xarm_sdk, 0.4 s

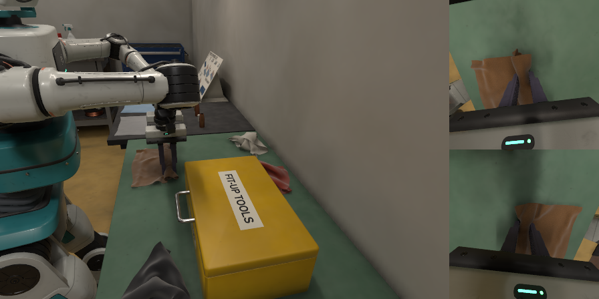R 391 23 13, 0 0 -100, -98 20 0, 25. L 419 161 13, -1 1 -100, 98 -21 -1, 25. Base. Camera 215 -765 511, 40 79 -46, 90 -43 3
right.set_servo_cartesian([390.5, 23.2, 13.3, 179.9, 0.0, -101.3])
right.set_gripper_position(169)
left.set_servo_cartesian([418.7, 160.7, 13.2, -179.3, -0.4, 77.9])
left.set_gripper_position(168)
base.move(0.0, 0.0, 0.0)

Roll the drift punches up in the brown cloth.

right.set_servo_cartesian([390.9, 22.1, 9.5, 180.2, -0.1, -101.8])
right.set_gripper_position(95)
left.set_servo_cartesian([418.8, 160.7, 10.2, -179.4, -0.3, 77.9])
left.set_gripper_position(102)
